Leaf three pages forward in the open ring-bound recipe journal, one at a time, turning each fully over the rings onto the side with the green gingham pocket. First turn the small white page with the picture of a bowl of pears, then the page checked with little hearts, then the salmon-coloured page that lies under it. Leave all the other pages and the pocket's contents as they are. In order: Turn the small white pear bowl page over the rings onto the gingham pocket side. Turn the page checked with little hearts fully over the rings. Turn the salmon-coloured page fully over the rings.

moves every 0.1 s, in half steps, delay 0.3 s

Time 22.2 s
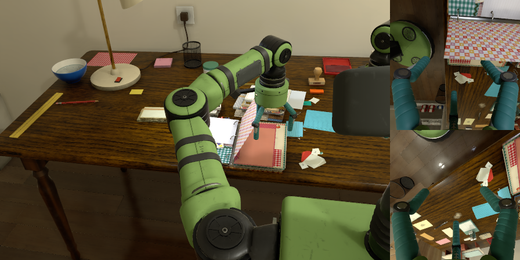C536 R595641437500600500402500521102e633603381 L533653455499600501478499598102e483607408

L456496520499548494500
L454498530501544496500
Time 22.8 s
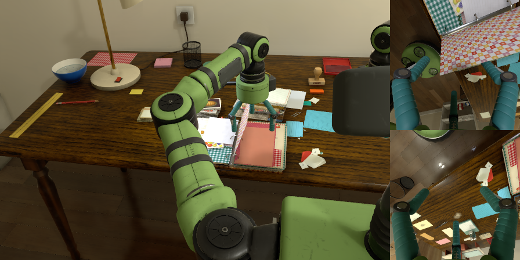C536 R595641437500600500402500521102e633603381 L523652459503600500514500599102e478609407

L419518529506500497500
L402532523508500497500
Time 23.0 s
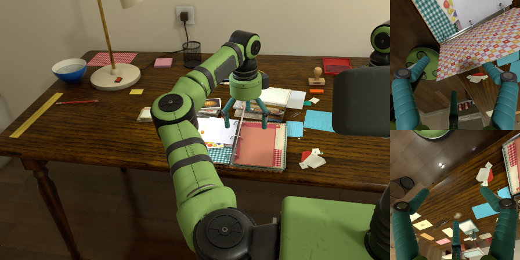C536 R595641437500600500402500521102e633603381 L519652464504600499520500598102e479609407

L400550521511498494500
L406566519512498496500
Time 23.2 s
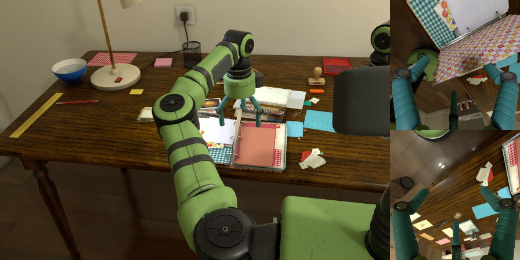C536 R595641437500600500402500521102e633603381 L515652466504600500520499598102e477609407

L418576517513498494500
L431582513511500494500
